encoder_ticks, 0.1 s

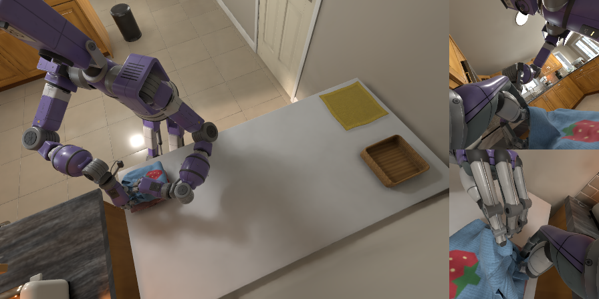R joints 90 7 -92 94 52 -65 53, 403 159 888, -21 -3 -98, 73 66 -18, 8, tips 16 38 122, 21 59 124, 4 63 124, -12 60 122. L joints 13 37 11 100 126 -83 -84, 355 200 959, 15 -78 -61, -10 60 -79, 0, tips 13 -41 125, 20 -54 126, 4 -46 125, -13 -47 122. Torso joints 468. Base. Camera 487 727 1833, -41 -24 -88, -35 93 -9
3075,2126,997,3121,2639,1311,2655,8,16,38,122,21,59,124,4,63,124,-12,60,122,2194,2465,2178,3183,3485,1103,1089,0,13,-41,125,20,-54,126,4,-46,125,-13,-47,122,468,0,0,2048

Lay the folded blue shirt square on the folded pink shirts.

3070,2123,987,3124,2614,1313,2661,0,16,45,120,21,55,123,4,61,124,-12,58,122,2194,2465,2178,3184,3484,1103,1089,0,17,-60,117,20,-41,121,5,-42,123,-13,-48,122,468,0,0,2048
